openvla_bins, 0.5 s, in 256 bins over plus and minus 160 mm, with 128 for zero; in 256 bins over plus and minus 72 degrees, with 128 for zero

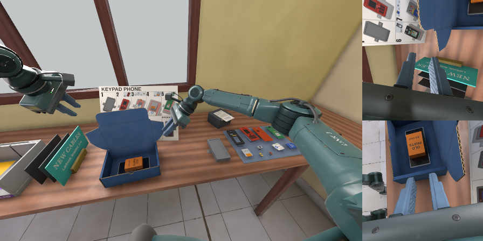R -67 47 560, -63 71 31, -25 -56 79, 22. L -370 -39 440, -1 40 92, -7 91 -40, 23. Base. Head -14 35. Camera 541, 0 -81 -58

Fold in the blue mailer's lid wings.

140 106 149 126 123 135 51 119 152 156 101 129 102 52 128 128 128 128 128
